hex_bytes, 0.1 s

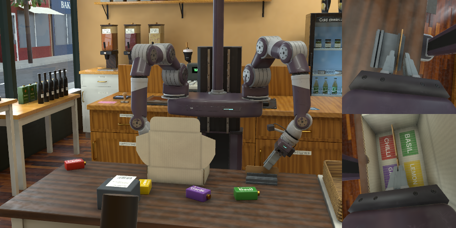R -11 551 1711, 56 82 -13, -21 -1 -98, 2. L 386 536 1682, -56 82 12, 22 1 98, 26. Base. Camera 593, 0 19 98, 100 1 0

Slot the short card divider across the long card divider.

800800800800800800FFA7FD7FB8097F88047FDB8B800800800
